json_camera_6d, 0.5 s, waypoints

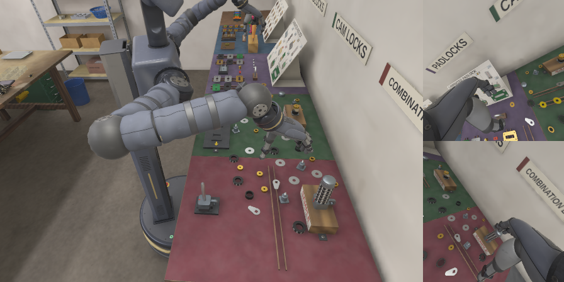R 195 26 683, 5 75 66, 95 -25 20, 96, tips 15 -12 123, 21 106 124, 4 106 125, -13 107 122, -28 104 102. L 211 -547 1249, 5 75 66, -99 12 -5, 60, tips 15 -9 124, 24 -82 125, 6 -85 125, -10 -40 66, -22 -39 60. Camera 753, -5 -75 -66
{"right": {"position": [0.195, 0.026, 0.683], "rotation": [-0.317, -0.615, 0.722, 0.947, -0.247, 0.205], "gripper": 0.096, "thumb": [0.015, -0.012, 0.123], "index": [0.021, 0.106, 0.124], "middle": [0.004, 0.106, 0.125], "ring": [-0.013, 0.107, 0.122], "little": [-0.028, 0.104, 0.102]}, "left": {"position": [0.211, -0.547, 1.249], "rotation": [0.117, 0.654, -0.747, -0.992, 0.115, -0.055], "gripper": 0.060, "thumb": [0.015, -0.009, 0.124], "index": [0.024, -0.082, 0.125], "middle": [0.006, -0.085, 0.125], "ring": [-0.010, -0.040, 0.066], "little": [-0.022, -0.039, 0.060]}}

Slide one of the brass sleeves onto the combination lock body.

{"right": {"position": [0.195, 0.026, 0.683], "rotation": [-0.317, -0.615, 0.722, 0.947, -0.247, 0.205], "gripper": 0.096, "thumb": [0.015, -0.012, 0.123], "index": [0.021, 0.106, 0.124], "middle": [0.004, 0.106, 0.125], "ring": [-0.013, 0.107, 0.122], "little": [-0.028, 0.104, 0.102]}, "left": {"position": [0.193, -0.467, 1.289], "rotation": [-0.071, 0.661, -0.747, -0.996, -0.013, 0.083], "gripper": 0.038, "thumb": [0.015, -0.021, 0.124], "index": [0.024, -0.073, 0.125], "middle": [0.006, -0.073, 0.125], "ring": [-0.010, -0.040, 0.067], "little": [-0.021, -0.039, 0.060]}}
